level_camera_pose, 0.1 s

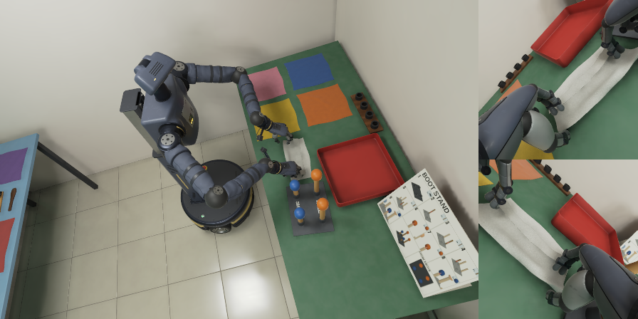R -42 1457 770, 5 100 1, 96 -5 27, 35, tips 15 22 125, 23 72 125, 7 72 125, -10 40 66, -21 39 60. L -65 1439 959, 5 100 0, -99 5 12, 35, tips 15 -22 125, 24 -72 126, 6 -72 125, -10 -40 66, -22 -39 60. Base. Camera 1489, -18 84 51, 98 21 0
R490864442505600501596495527035t500500500i500500500m500500500r500500500l500500500 L484860490505600500401505512035t500500500i500500500m500500500r500500500l500500500 B500500500

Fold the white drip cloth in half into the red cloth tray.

R490867442505600501596495528036l500500499 L484864489505600499401505512036t500501500r500500499l501500499
